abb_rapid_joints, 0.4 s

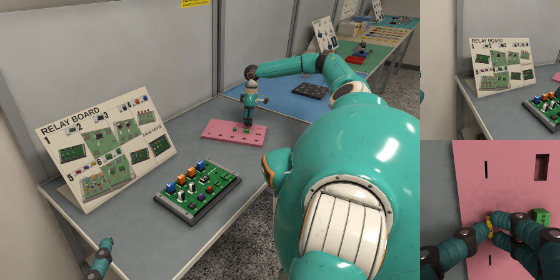R joints 56 90 -59 89 98 -76 -90, 418 -503 43, -2 3 -100, -21 98 4, 1, tips 0 -9 145, 12 8 146, -12 9 146. L joints 7 46 63 107 -65 86 -123, 349 479 326, 76 -64 -7, -64 -77 6, 126, tips 0 75 145, 12 -74 147, -12 -74 147. Torso joints 481. Base. Camera 61 555 664, 40 -74 -55, -88 -47 -1
T_ROB_R: MoveAbsJ [55.5,90.1,-59.4,88.9,97.6,-75.7,-90.4], vmax, fine, tool0;
T_ROB_R: g_MoveTo 0.8;
T_ROB_R: Set_thumb [0.0,-9.4,145.0];
T_ROB_R: Set_index [11.5,8.2,146.1];
T_ROB_R: Set_middle [-11.5,8.8,146.4];
T_ROB_L: MoveAbsJ [6.5,46.2,63.0,106.6,-65.5,85.9,-123.3], vmax, fine, tool0;
T_ROB_L: g_MoveTo 126.1;
T_ROB_L: Set_thumb [0.0,75.1,145.4];
T_ROB_L: Set_index [11.5,-74.1,146.5];
T_ROB_L: Set_middle [-11.5,-74.1,146.5];
Set_torso [480.7];
Set_base [0.0,0.0,0.0];

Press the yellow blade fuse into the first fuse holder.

T_ROB_R: MoveAbsJ [56.4,91.0,-58.6,89.3,98.3,-77.4,-90.3], vmax, fine, tool0;
T_ROB_R: g_MoveTo 0.0;
T_ROB_R: Set_thumb [0.0,-4.2,142.3];
T_ROB_R: Set_index [11.5,4.2,144.4];
T_ROB_R: Set_middle [-11.5,4.6,145.0];
Set_base [-0.2,-0.1,0.0];
